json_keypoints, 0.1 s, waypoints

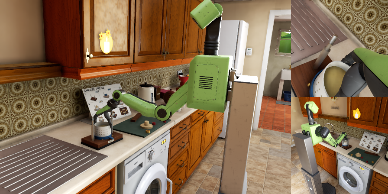R 661 -58 102, -3 0 -100, 97 25 -3, 96, tips 15 -11 123, 21 106 124, 4 100 126, -12 96 122. Base. Camera -117 1096 605, 39 -90 -22, -91 -40 4
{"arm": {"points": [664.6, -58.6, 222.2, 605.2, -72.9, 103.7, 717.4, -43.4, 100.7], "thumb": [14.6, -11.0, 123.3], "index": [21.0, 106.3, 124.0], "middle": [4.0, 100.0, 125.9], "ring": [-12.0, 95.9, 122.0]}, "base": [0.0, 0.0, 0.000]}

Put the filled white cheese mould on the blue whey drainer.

{"arm": {"points": [663.8, -59.7, 222.3, 608.7, -73.1, 103.7, 712.5, -46.1, 101.0], "thumb": [14.6, -10.0, 123.3], "index": [21.0, 105.3, 124.0], "middle": [4.1, 99.0, 125.9], "ring": [-12.4, 95.0, 122.2]}}
